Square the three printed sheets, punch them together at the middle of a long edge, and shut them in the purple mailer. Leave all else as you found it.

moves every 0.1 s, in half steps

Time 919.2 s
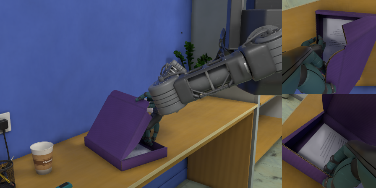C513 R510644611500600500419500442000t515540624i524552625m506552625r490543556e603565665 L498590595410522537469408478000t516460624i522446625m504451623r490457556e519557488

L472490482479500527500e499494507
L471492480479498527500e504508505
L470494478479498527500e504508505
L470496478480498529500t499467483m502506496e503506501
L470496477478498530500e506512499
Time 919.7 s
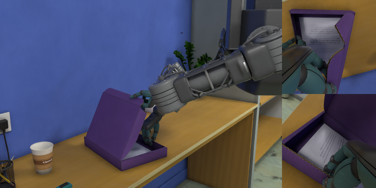C513 R509644611500600500418500442000t515540624i524552625m506552625r490543556e603565666 L493587592407508535488401491000t517461624i522445625m503452623r490457556e520556489

L470498477478498530500e510520498
L469500475479498527500t498467483m501506497e509520496
L469502475480498529500e510522493
L469502475480500529500e509522491
L469504475478500530500e511522491
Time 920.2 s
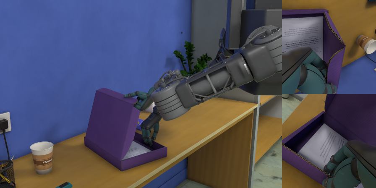C513 R509644611500600500419500442000t515540624i524552625m506552625r490543556e603565665 L485585586407490535513401509000t517461624i522446625m506450624r490457556e522561488

L466504474478498528500m500506497e510522489
L469504475479498527500e511522491
L478504481487498519500
hold
Lt497467483m499505498
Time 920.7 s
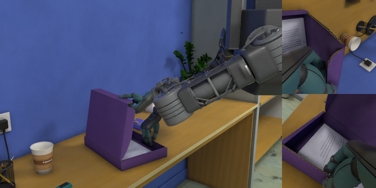C513 R510644611500600500419500442000t515540624i524552625m506552625r490543556e603565666 L481585583409481536528406519000t517461624i522446625m507450624r490457556e523565486

hold
hold
hold
L499504498503500497500t497482493i499509496m500503499
L501506497506500493500t501500500i500501500m501500500
L503506497507498490500t500502500i500498500m500498500
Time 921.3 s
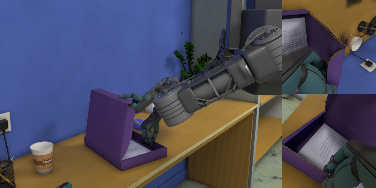C513 R510644611500600500419500442000t515540624i524552625m506552625r490543556e603565666 L480585583408482536526405517000t516463625i523446625m507451624r490457556e524565485

L503508497507498490500t500499499i500499500m500498500
L503512497503500492500t500498499i500497500m500496500
L500516496t500495499i500498500m500499500
L500520496t500499499i500492501m500492501r500501504
Rm498481488 L498522496t500499498i501490500m500491501r500501505
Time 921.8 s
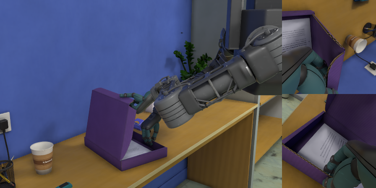C513 R509644611500600500419500442000t515540624i524552625m506552625r490543556e603565665 L481586583408485535521403515013t516472626i522442625m507446624r490457556e524566485

L498522495t500497498i501492500m500491501r500501505
L498520495t499495498i501492500m500493501r500501505
L498522495t499493497i501493500r500501505
L496522495t499493497i502492500m500495500r500501504
L495522494t499490498i502493501
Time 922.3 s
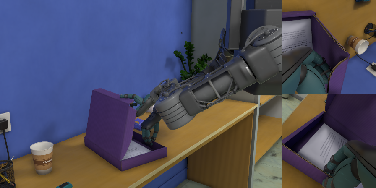C513 R509644611500600500419500442000t515540624i524552625m507552625r490543556e603565665 L481589583408485535521403515033t516482624i523433624m507434625r490459565e525567485

L494522492t499489498i502491501m500496500
L494524492t499493499i501493501m499500500
L494524492t499488498i500497500m500503499
L494524492t499488499i500499501m500502500
L493524490t499492500i500499501m500499500
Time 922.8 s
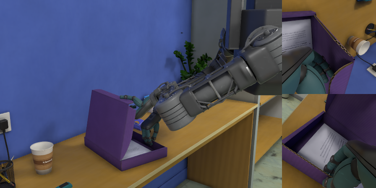C513 R509644611500600500419500442000t515540624i524552625m507552625r490543556e603565665 L480592582408485535522403514042t516489624i524429625m506434625r490460566e525568484

L493526490i500498501m500497501
L493524490t499490500i500497500m500495500
L495520494t500489499i500502499m500503499
Lt500476497i500508498m500509497r500500498
Lt502463494i499513497m499515495r500500497
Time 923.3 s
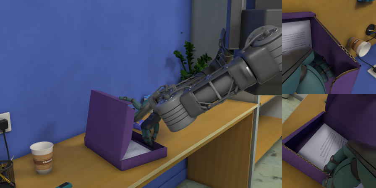C513 R509644611500600500419500442000t515540624i524552625m507552625r490543556e603565665 L479594581408485535522403515047t516495624i523432624m506435624r490460565e525568483

Lt502456492i499514497m499514495
Lt502460492i499508498m500508497r500500497
Lt499490500i501485503m501481505r500500503
Lt499494500
Rt503529486m498481487 L499514494i501485503
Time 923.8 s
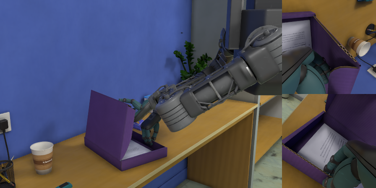C513 R509644611500600500419500442000t515540624i524552625m507552625r490543556e603565665 L479595581408484535522404515042t515489625i523431625m506431625r490460565e525568483

Lt500488499
Lt500484499i501497501m500499500
Lt499482498i501497500
L501504497t499480498
L502494499t499478497i501497500
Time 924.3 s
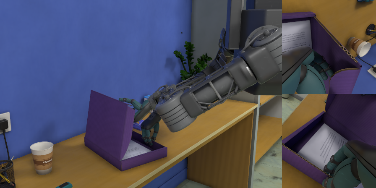C513 R509644611500600500419500442000t515540624i524552625m506551625r490543556e603565666 L479594581408485535522403514048t515489625i524427625m507426625r490460566e525568483

L504484500t500477497
L505478502t500478497
Rt501516494i498494497m499490494 L513482505t500481497
Rt500501500i500500501m500499500 L526488513498500501500t500485497e508508514
Rt500498500i500502500m500502500 L536494517497500503500i500502500e520522520
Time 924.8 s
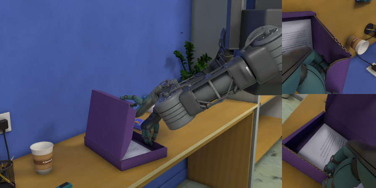C513 R509644611500600500419500442000t514539624i524552625m505552625r490543556e603565665 L481589583408485535521403515034t514474624i524424625m507426625r490460566e525568485

Rt500496500i500504500m501504500 L540496519t500492497e523526522
Rt500490499i500510499m500511499r500499502 L541494518t501495498i500502500e520518524
Rt500486500i501517500m500518499r500498506 L540492519496500502500t501499499
R499486498t500490500i500513500m500513500r500497507 L541486518503500497500t501502500
R500462500r500498506 L545480517510500484500t500505501
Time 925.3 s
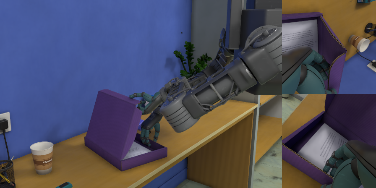C513 R510644611500600500418500442028t515526624i524568625m506569625r490541561e604564666 L491587587408484535523404516028t515469622i524426625m507426625r490460566e529571490

R500440500i499501500r500499504 L548474513519500474500t500509502e509508509
R499434503m501499500r500500503 L550472513522500470500t500509502e505504506
R498434501 L542460505523498468500e495494502
R499434498 L531440497524498467500t500504501e479474497
R499448498 L520424491524500467500e465458492
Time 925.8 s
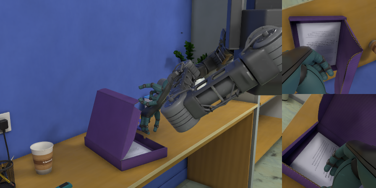C513 R510628611500600500419500442030t515524624i523570625m507569625r490540566e603554671 L502578589406502534497400498038t515479624i524426625m507426625r490460566e529571492

R499472498 L515416489524500467500e461448487
L517416488525500464500e464448488
L517416488525500464500e466446487
L513436490519500474500e474460487
L506466495509500487500e486476493
